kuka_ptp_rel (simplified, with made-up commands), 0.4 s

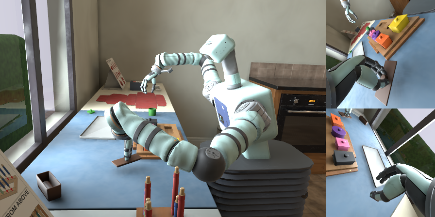R joints 61 124 -33 118 142 -58 7, 478 -347 972, 0 1 -100, 87 50 1, 32, tips 13 17 105, 20 61 106, 6 62 105. L joints 69 63 -29 90 141 -107 -20, 561 229 851, -1 0 -100, 4 100 0, 11, tips 13 -27 104, 20 -50 105, 6 -51 105. Torso joints 105. Base. Camera 512 1026 1247, -8 -96 -26, -100 7 5

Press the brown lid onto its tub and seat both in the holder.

R: GRIP(31.9)
L: PTP_REL {A1 2.35, A2 0.02, A3 1.29, A4 -9.10, A5 -15.34, A6 9.83, A7 13.02}
L: GRIP(8.9)
L: SET_index({index_x 0.1, index_y 0.3, index_z 1.2})
